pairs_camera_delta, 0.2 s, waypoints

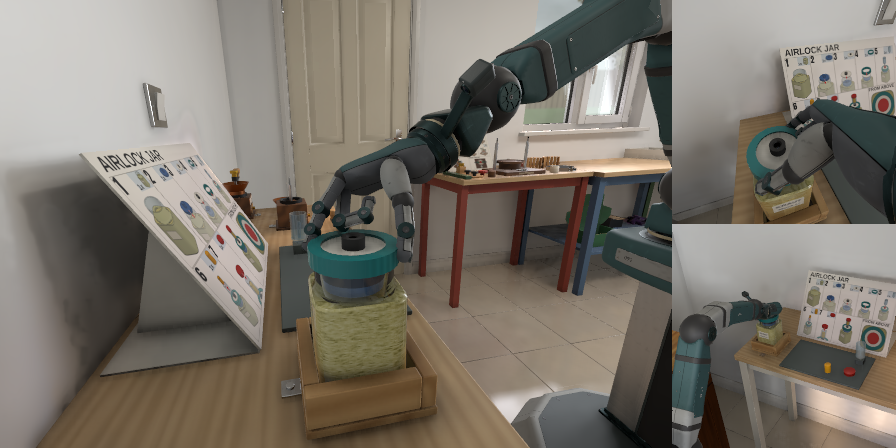R 17 20 318, -24 88 -41, -92 -7 39, 61, tips 14 -5 124, 14 97 125, 6 45 63. Camera 267, -4 -96 -28

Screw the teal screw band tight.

position x=-1 y=-1 z=-2 rotation rx=+1.5 ry=-1.0 rz=-0.5 grip=+3 thumb thumb_x=+0 thumb_y=-3 thumb_z=+0 index index_x=+0 index_y=+3 index_z=+0 middle middle_x=+0 middle_y=+0 middle_z=+0
